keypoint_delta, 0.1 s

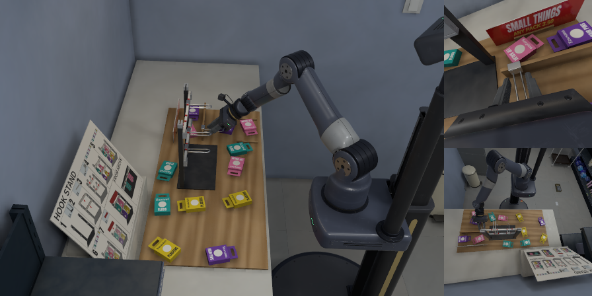R -13 1230 1558, -72 69 2, 2 0 100, 33. Base. Camera 1277, 2 65 76, 100 -3 0

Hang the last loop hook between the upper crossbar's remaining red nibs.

R500500500501500531500500468 B500500500
